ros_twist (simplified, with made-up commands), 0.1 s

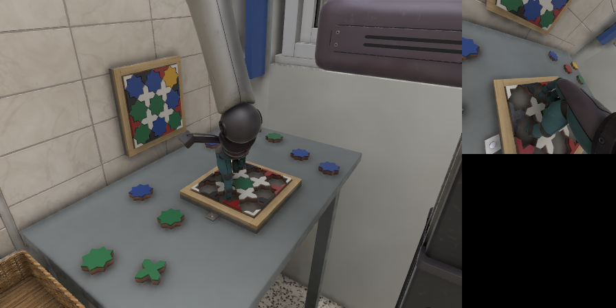R 381 35 29, -1 0 -100, 71 -70 -1, 46, tips 15 4 124, 15 86 125, 6 44 69, -10 41 62, -22 39 56. Base. Camera -7 540 449, 52 -71 -47, -81 -59 -1

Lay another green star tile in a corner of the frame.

twist: {linear: {x: 0.000, y: 0.002, z: 0.012}, angular: {x: 0.00, y: 0.00, z: 0.00}}
gripper: {position: 0.043}
thumb: {thumb_x: 0.000, thumb_y: 0.000, thumb_z: 0.000}
index: {index_x: 0.000, index_y: 0.000, index_z: 0.000}
middle: {middle_x: 0.000, middle_y: 0.000, middle_z: 0.000}
ring: {ring_x: 0.000, ring_y: 0.000, ring_z: 0.000}
little: {little_x: 0.000, little_y: 0.000, little_z: 0.000}
cmd_vel: {linear: {x: 0.000, y: 0.000}, angular: {z: 0.00}}
